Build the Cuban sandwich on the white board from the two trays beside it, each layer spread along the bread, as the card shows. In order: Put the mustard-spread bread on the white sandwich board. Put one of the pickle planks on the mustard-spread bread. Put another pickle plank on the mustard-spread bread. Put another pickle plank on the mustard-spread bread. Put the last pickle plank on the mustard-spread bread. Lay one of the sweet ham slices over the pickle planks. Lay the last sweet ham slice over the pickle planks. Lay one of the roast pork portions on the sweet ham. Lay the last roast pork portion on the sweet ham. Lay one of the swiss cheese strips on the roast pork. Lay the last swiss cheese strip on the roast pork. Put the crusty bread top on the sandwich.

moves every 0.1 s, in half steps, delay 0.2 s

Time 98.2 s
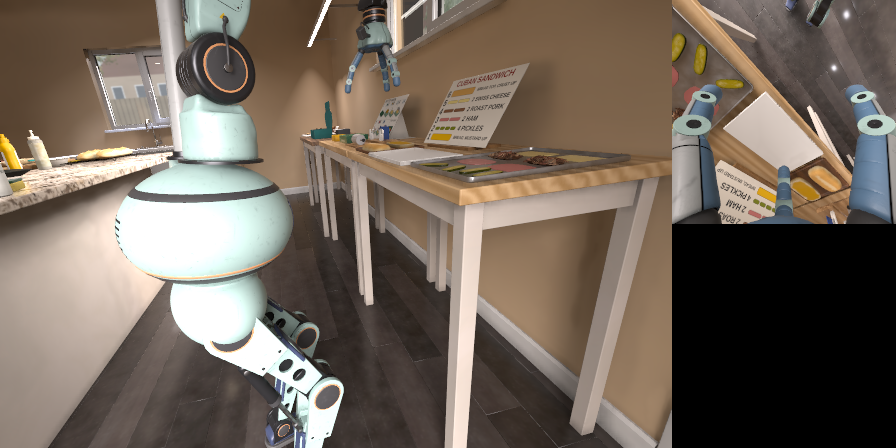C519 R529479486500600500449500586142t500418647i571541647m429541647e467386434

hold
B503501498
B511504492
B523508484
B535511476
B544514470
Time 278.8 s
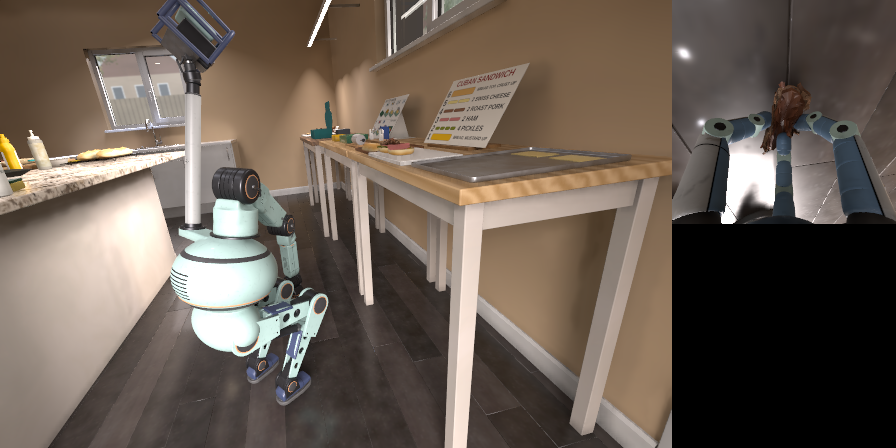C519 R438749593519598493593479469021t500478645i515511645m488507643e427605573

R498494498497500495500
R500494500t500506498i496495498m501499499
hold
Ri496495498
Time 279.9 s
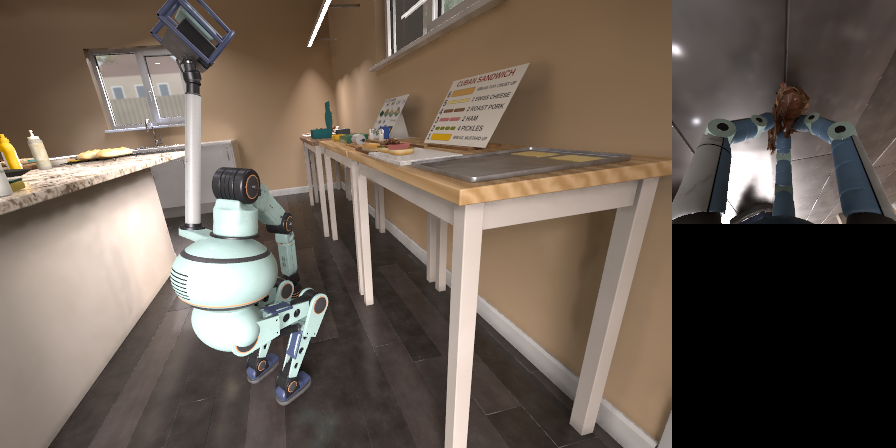C519 R438747593523597492592476469017t500481645i513510645m489506643e426603575

R500462502t500505499m502499500
R499458508500500502500i496495498
R500456512501500504500i495495498
R499454516501500506500t500505498i495494497m502499499
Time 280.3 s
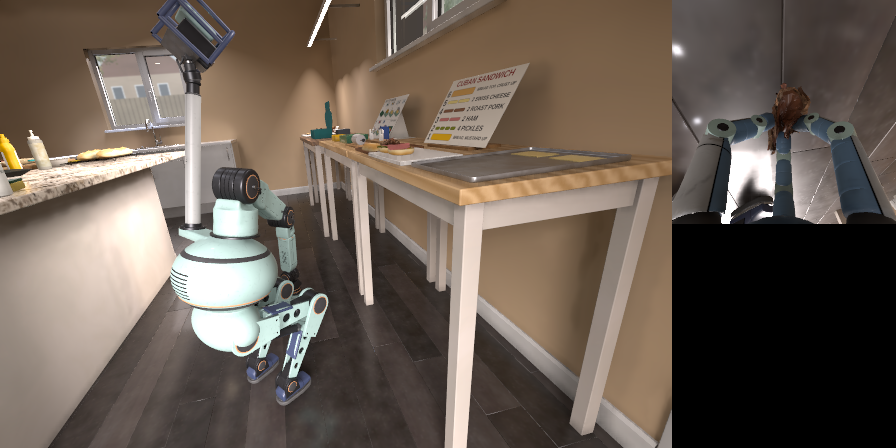C519 R438739594522597493592477469015t500481645i513510645m490505643e428594581

R499454518501500506500t500506498i494494497
R501454518501500504500
R501456516501500504500m502500499
R500468512m503500499
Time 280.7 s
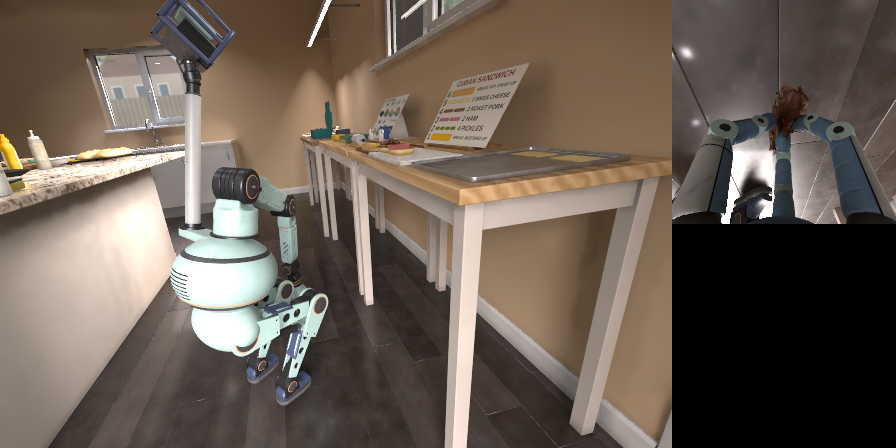C519 R437730597519598494593480469013t500483645i512510645m490505643e431583586

R499486504500502502500
hold
hold
R500500500
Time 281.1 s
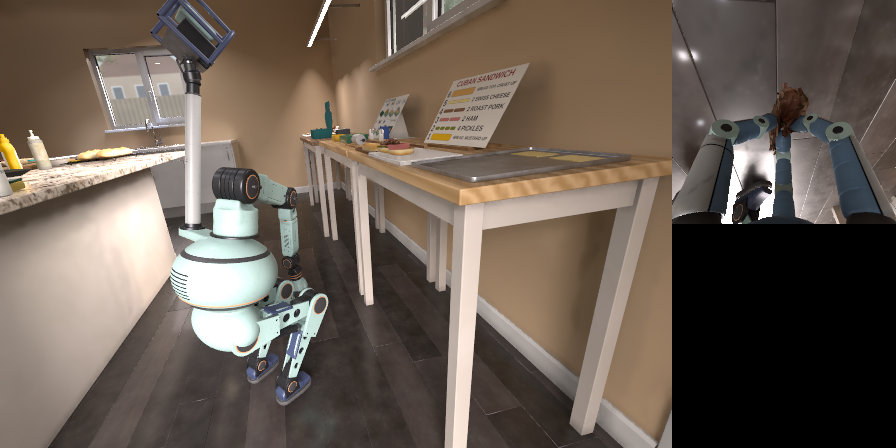C519 R437725599517598494593482468013t500483645i512510645m490505643e432578588

R499488506500496502500
R496468513501494504500t500505498
R490444523503490509500
R487422530502486511500
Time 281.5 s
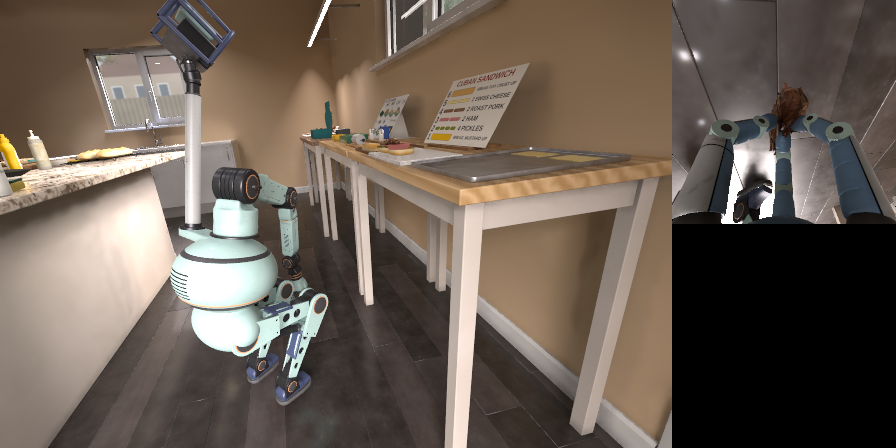C519 R437723600516599495594483470012t500483645i512510645m491505643e433575589

R486410532502484511500
R487404526502484511500
R487400518501482508500
R488398512499482506500
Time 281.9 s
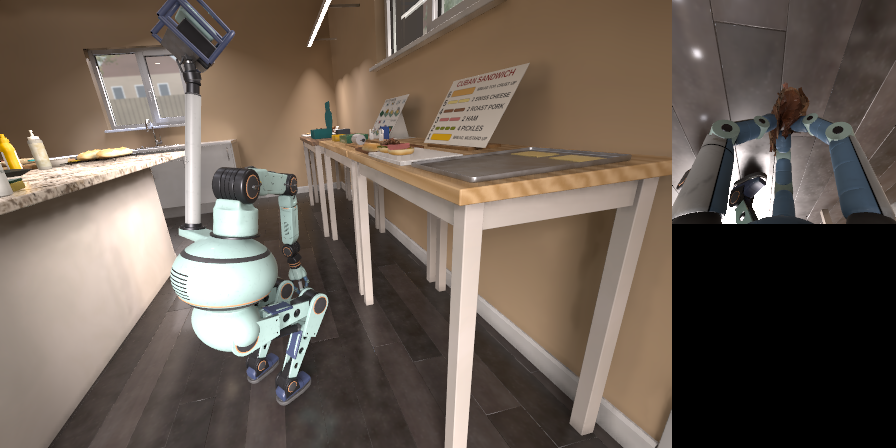C519 R434706607509600498598491480012t500484645i512510645m491505643e434556593

R488398508499482506500m502499499
R487398504499480504500
R487398504499480504500i496496499m502499500
R489398504499480504500t500501500
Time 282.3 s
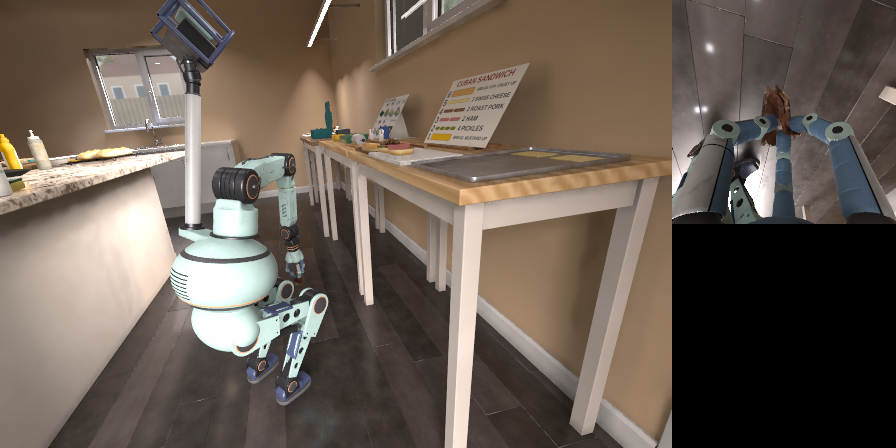C519 R431680610504600500600496496005t500488644i508505643m492504642e434533593

R489400504499480504500t500498503i505503504m496503504
R489398506499480504500t500497502i503502502m497502502
R487400504500480502500t500498502i504503503m496503503
R487406502500478502500t500501500i498499500m502499500
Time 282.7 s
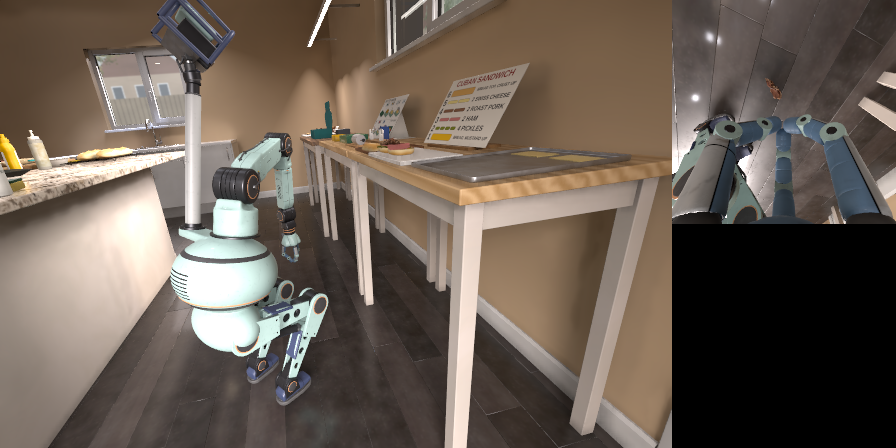C519 R429660611502600500600498509007t500487645i509505645m491505645e433512588

R494442501t500500501i501500500m499501500
R498484500i501501501m499501501
Ri502501501
R500502500t500496500i505503501m495503501
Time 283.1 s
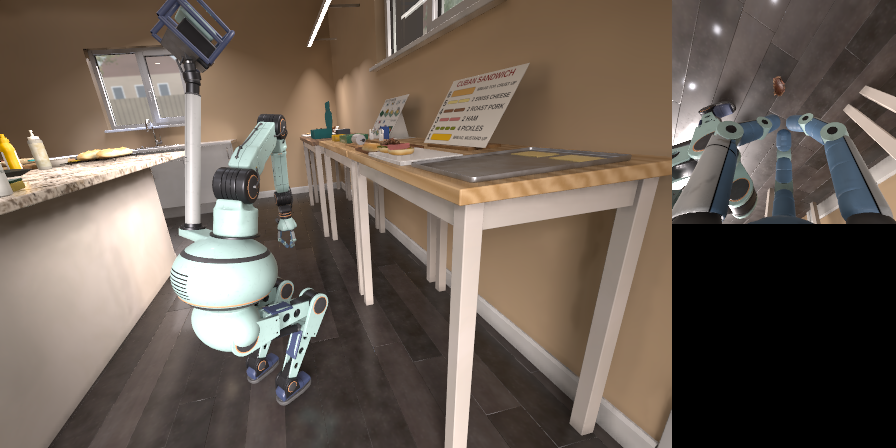C519 R427645611500600500598500520010t500486647i511506646m489506646e432500583

R502518498500496500500t500485500i515508500m486508500
R505544497500490500500t500474500i524514500m477513500
R509572495500486500500t500470500i528516500m473516500
R511590494500482500500
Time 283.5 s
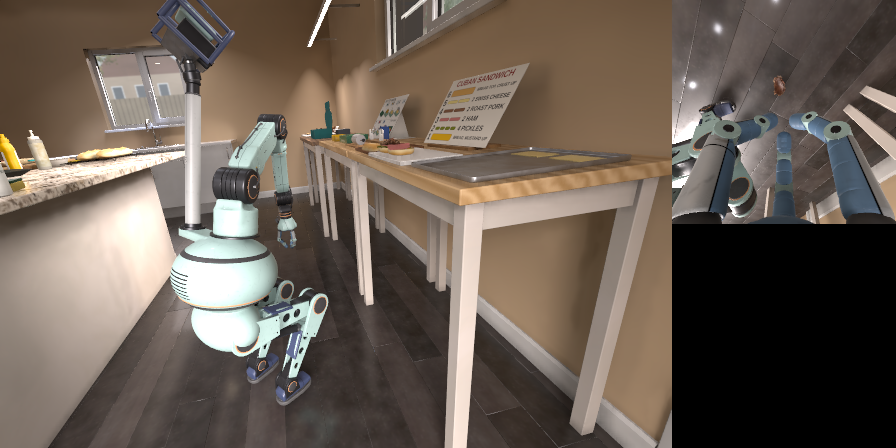C519 R427649611500600500597500524040t500471647i524514647m476514647e432505585

R511602494500478500500
R511604494500478500500
R513604494500480502500m498501500
R513606496502478502500t500499500
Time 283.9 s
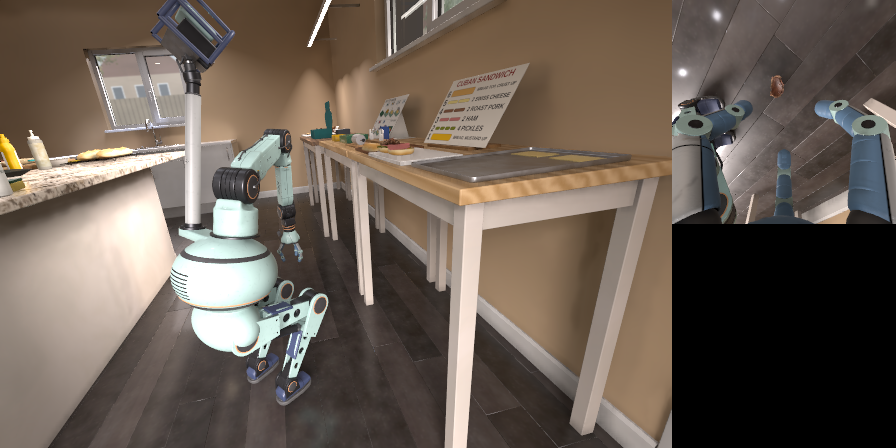C519 R429668610500600500593500537083t500451647i543525647m458525647e435524591

R513604496502478500500
R513604494502478498500
R512604492502480500500
R510602488500482500500
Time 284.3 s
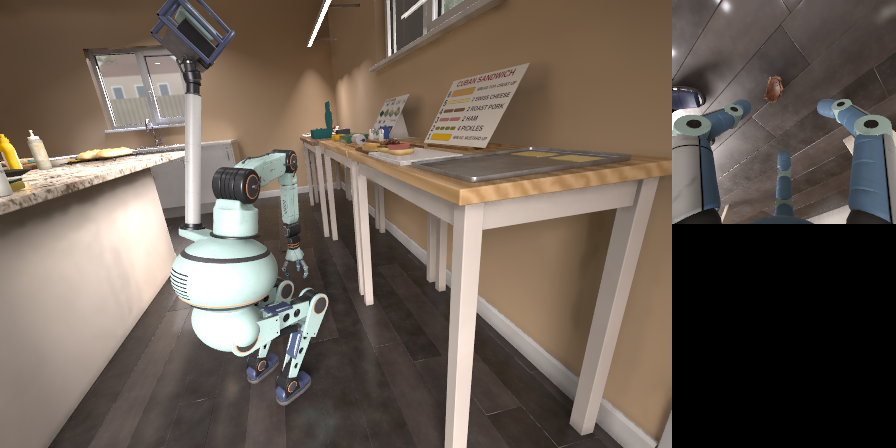C519 R432694608500600500585500553085t500450647i544525647m457525647e437547593

R510602477500484500500
R507600471502486500500
R506598467502488500500
R504596464502490498500
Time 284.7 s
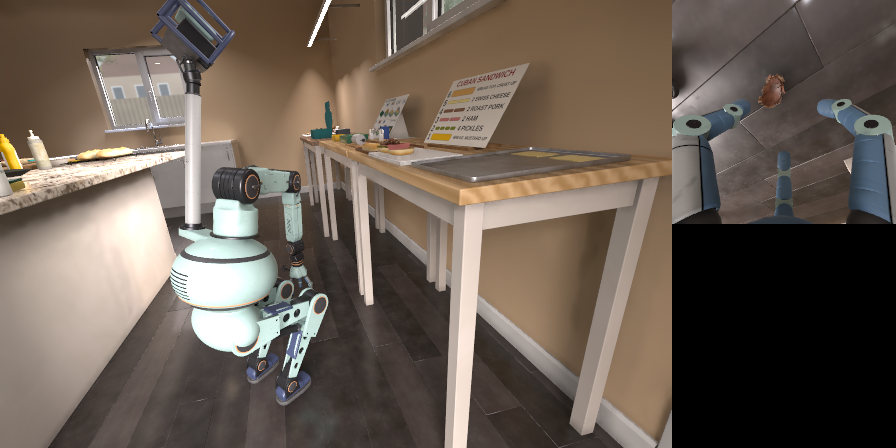C519 R434714603499600499578501563085t500450647i544525647m457525647e438569589

R503580470502490498500
R504560478502492500500
R504536489500496500500
hold
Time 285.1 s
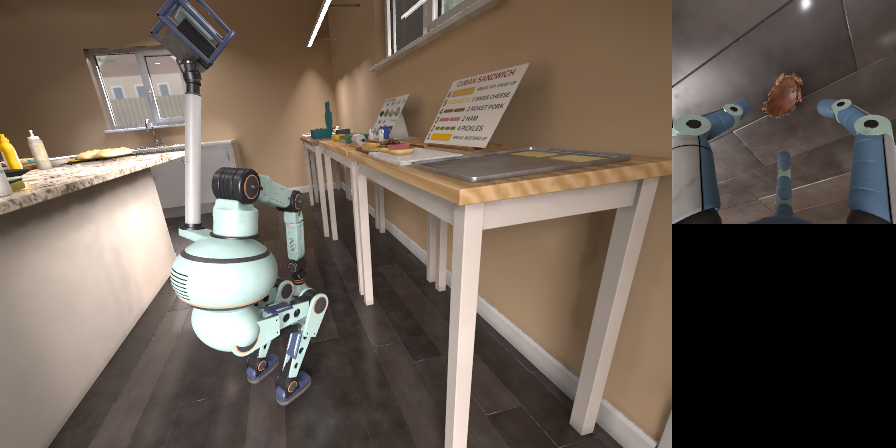C519 R435733596500600500573500569085t500450647i544525647m457525647e438586582

R500502502
hold
hold
R503518507500502500500
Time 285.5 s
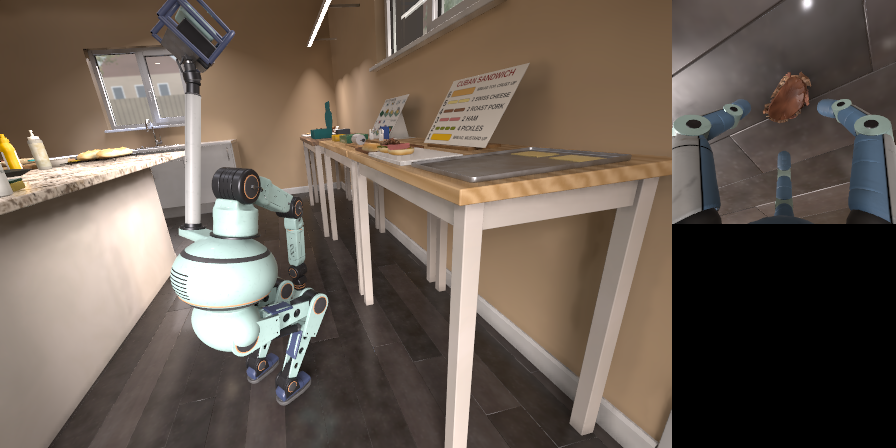C519 R435736595500600500572500569085t500450647i544525647m457525647e438588581

R505536509500504498500
R506544511500506500500
R506548513500506500500
R504544511
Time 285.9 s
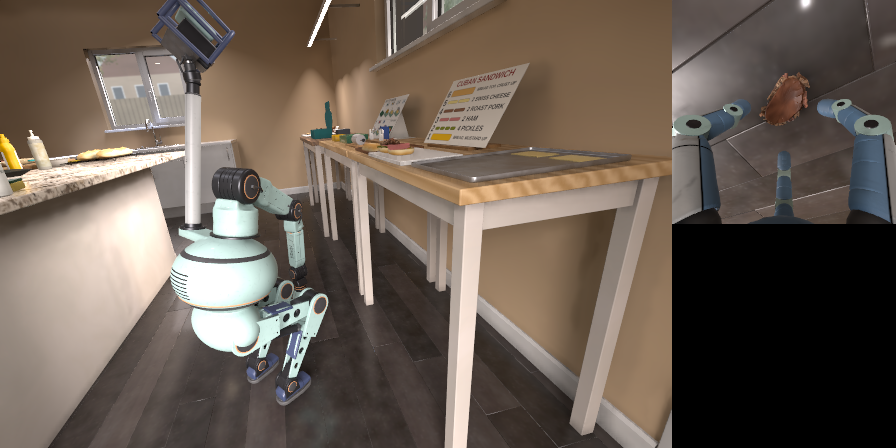C519 R435741596501600500573500568085t500450647i544525647m457525647e436595578

R503538507500502500500
R502530502
R500524500
R502520500
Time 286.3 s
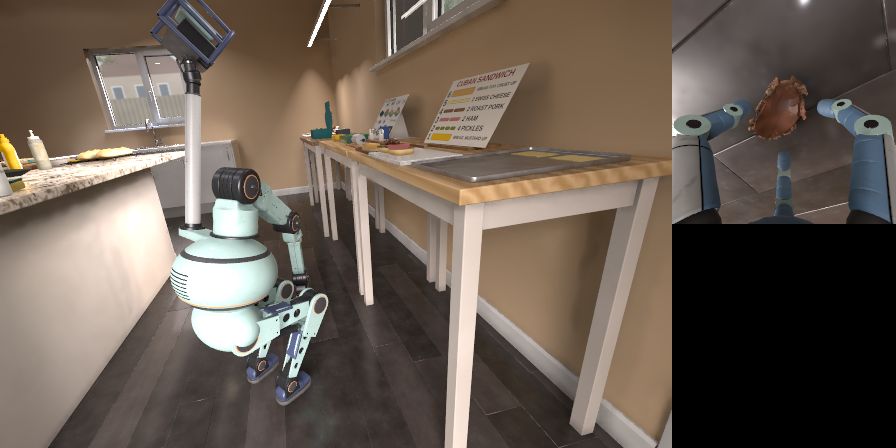C519 R436750598500600499575501566085t500450647i544525647m457525647e433606570

R502516500
R500510500
hold
hold
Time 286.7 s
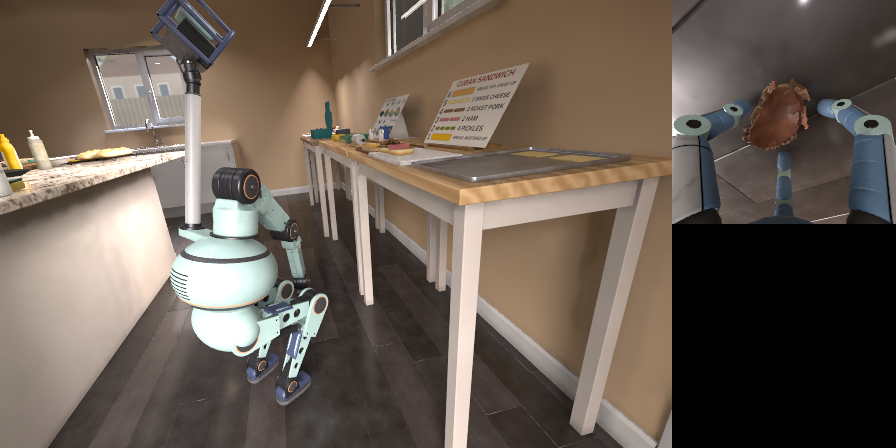C519 R436754598500600499575500566085t500450647i544525646m456525646e431610567

Rt500506500i495497500m505497500
Rt500512500i489494500m511494500
Rt500512500
Rt500512500i489495500m511495500
